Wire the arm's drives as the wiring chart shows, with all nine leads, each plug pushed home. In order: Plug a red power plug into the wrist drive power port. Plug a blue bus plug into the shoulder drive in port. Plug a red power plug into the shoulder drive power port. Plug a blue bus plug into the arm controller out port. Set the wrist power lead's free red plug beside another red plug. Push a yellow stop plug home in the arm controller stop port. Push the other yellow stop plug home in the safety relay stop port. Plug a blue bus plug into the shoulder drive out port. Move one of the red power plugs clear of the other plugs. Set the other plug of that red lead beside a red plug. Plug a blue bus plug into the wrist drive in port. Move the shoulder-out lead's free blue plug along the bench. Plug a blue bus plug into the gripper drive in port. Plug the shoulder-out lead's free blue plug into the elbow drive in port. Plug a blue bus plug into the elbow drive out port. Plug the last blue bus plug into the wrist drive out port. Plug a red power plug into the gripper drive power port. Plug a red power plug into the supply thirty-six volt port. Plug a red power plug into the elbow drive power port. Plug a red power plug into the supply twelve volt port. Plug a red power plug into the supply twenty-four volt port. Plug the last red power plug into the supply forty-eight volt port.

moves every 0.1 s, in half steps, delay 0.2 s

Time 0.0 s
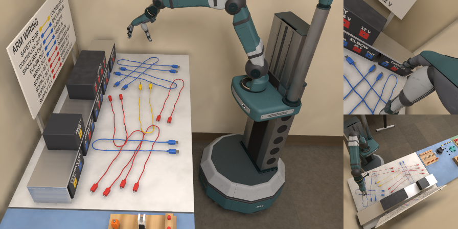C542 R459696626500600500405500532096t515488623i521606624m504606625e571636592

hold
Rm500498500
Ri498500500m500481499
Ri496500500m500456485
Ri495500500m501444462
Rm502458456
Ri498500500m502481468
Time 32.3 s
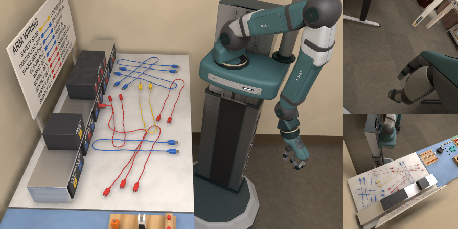C542 R618729442491599509564513424018t515524625i515570625m506543574e601584453

R613500533470458483500
R611500532472460483500
R605498530474464483500
R597500529476470481500
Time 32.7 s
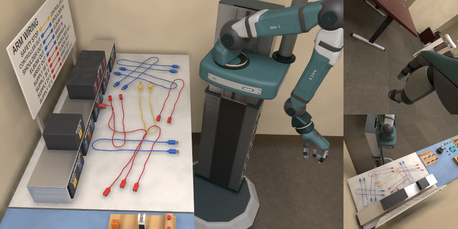C542 R641729447502599487585491448018t515524625i515570625m506543574e616590462

R580500523480476484500
R563500517483482488500
R535500510491490493500
hold
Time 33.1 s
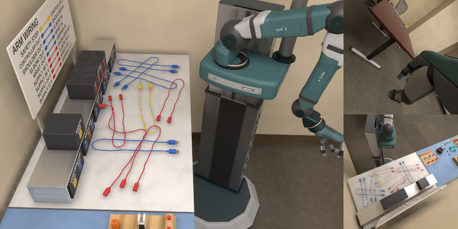C542 R660729452517595473592475469018t515524625i515570625m506543574e625596470

R502500502500500498500
hold
hold
hold
B500500497
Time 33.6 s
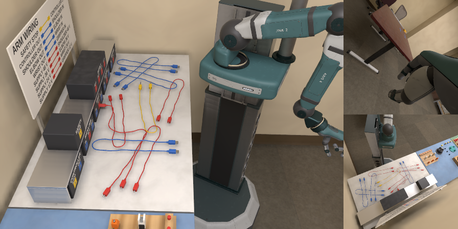C542 R663729453520594471592472472018t515524625i515570625m506543574e627598471

B500500489
B500500477
B500500466
B500500455
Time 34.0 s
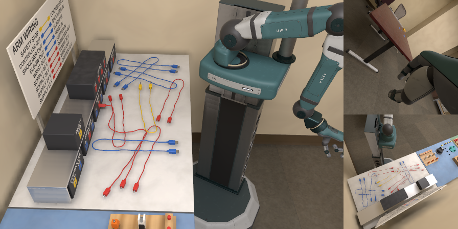C542 R661729451519594471591472470018t515524625i515570625m506543574e626598470

R498498500 B500500446
B500500438
R498500498 B500500431
B500500425
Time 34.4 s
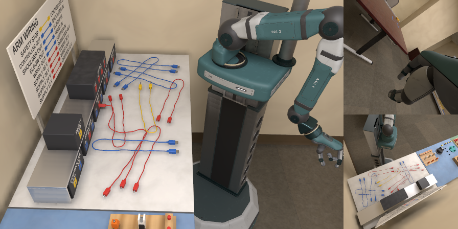C542 R650729438515594468586472458018t515524625i515570625m506543574e619598463

B500500421
B500500420
B500500420
B500500421
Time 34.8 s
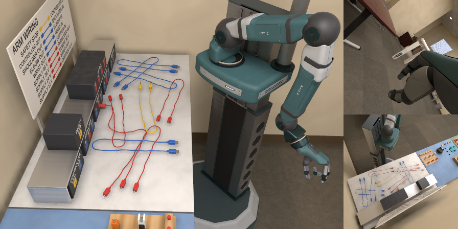C542 R629729421507594466575472439018t515524625i515570625m506543574e605598453

B500500424
B500500429
B500500435
B500500444
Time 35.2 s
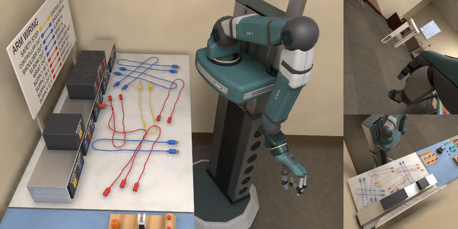C542 R604729409499594465559472424018t515524625i515570625m506543574e588598446

B500500452
B500500462
R501500502 B500500473
B500500484
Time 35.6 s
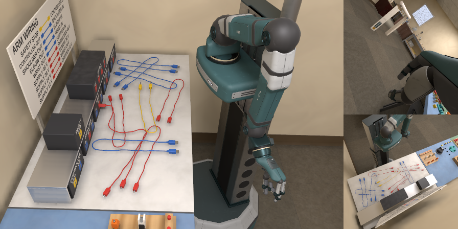C542 R585729405494594466546472416018t515524625i515570625m506543574e574598443

R503500500 B499500493
B497500492
B492500483
B487500471
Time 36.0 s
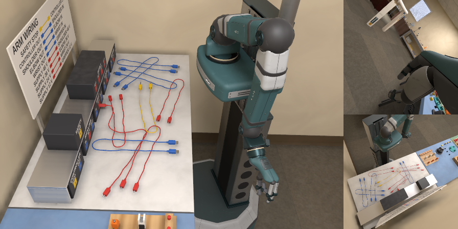C542 R581729404492594466542472414018t515524625i515570625m506543574e570598443

R499498501 B482501460
B479501451
R497500500 B475501443
B471502436
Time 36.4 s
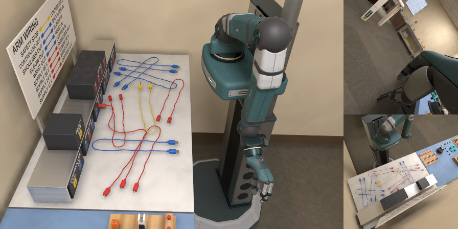C542 R575729404489594467534472410018t515524625i515570625m506543574e569598444

B468502428
B467502425
B465503421
B464503419
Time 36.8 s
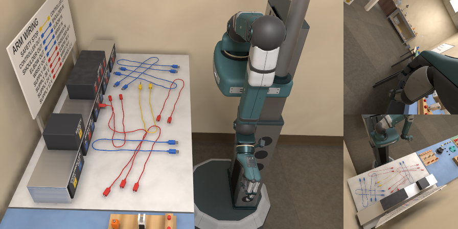C542 R564729407483594470515472405018t515524625i515570625m506543574e565598447

B464503419
B465503422
R497500501 B466503424
B468502428
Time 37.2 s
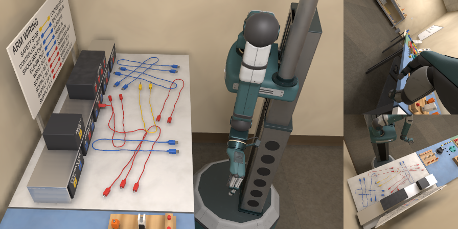C542 R551729413476594475492472404018t515524625i515570625m506543574e562598451

B470502434
R500500500 B473502440
B477502448
R500500500 B482501458
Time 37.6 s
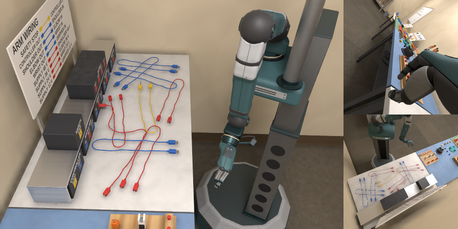C542 R542729420471594480472472408018t515524625i515570625m506543574e560598456

B486501468
B490501478
R500500500 B495501488
B499501492
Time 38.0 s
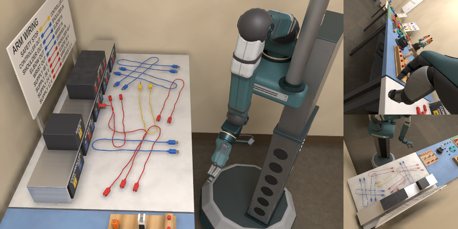C542 R537729425469594484462472412018t515524625i515570625m506543574e560598458

R500500500 B500501485
B500501472
B500501459
R500498502 B500501447
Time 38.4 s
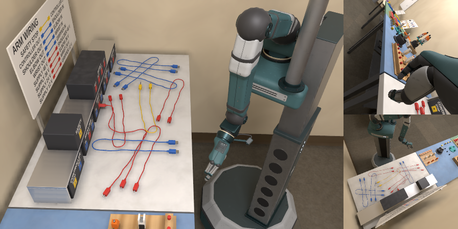C542 R535729427468594485459472413018t515524625i515570625m506543574e559598460

B500501437
R498500502 B500501430
B500501425
B501501423
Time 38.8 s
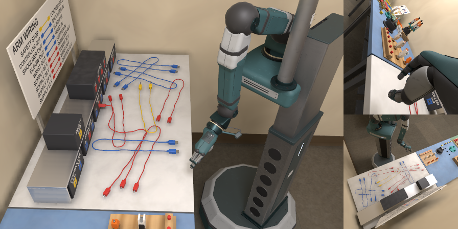C542 R522729442466594490445472421018t515524625i515570625m506543574e552598469

B501501423
B500501426
B500501431
B501501440
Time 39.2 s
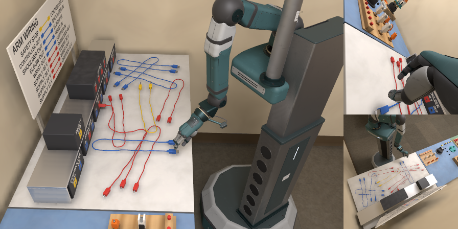C542 R509729466465594498429472436018t515524625i515570625m506543574e544598485

B501501450
B501501461
R502500499 B501501474
B501501488
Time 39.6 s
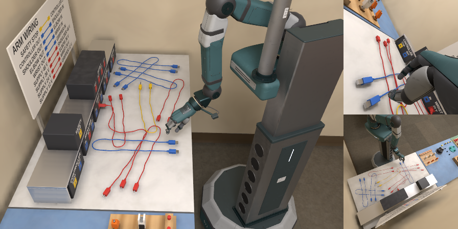C542 R502729485465594504419472449018t515524625i515570625m506543574e540598499

R500500497
hold
hold
hold
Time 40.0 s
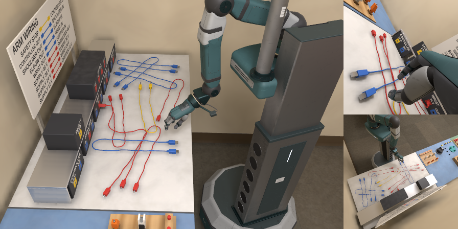C542 R501729489465594505417472451018t515524625i515570625m506543574e539598503

B500500500 E503500
E517500
E541500
E570500
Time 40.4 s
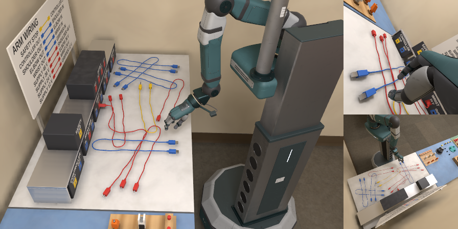C542 R501729489465594505417472451018t515524625i515570625m506543574e539598503

E599500
E625500
E646500
E661500
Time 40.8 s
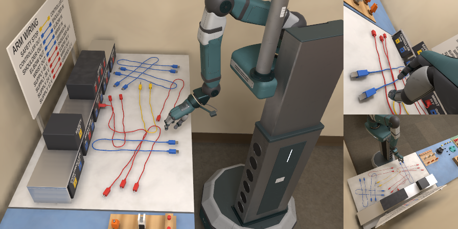C542 R501729489465594505417472451018t515524625i515570625m506543574e539598503

E669500
E670500
E665500
E653500
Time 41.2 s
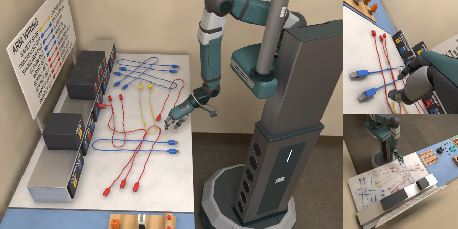C542 R501729489465594505417472451018t515524625i515570625m506543574e539598503

E636500
E613500
E585500
E553500
